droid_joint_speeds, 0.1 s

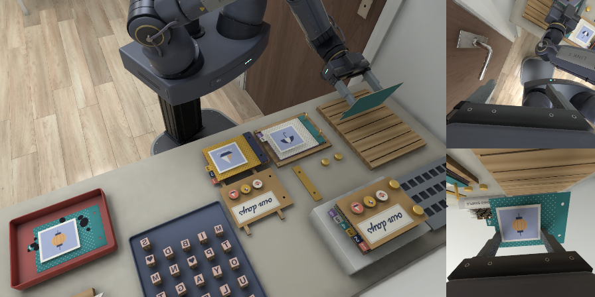R joints -44 76 5 85 -110 84 -39, 551 100 134, 91 -34 -21, 35 94 -1, 83. L joints 3 -17 10 109 -17 90 7, 273 271 355, 0 0 -100, 0 -100 0, 110. Torso joints 501. Base. Camera 677 -570 668, -41 42 -81, 71 70 1

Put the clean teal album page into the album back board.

[0.75, -1.04, 0.52, 0.92, 0.76, -0.94, -0.60, 0.34, 0.00, 0.00, -0.01, 0.00, 0.00, 0.00, -0.01, 0.00, 0.000, 0.000, 0.000, 0.00]
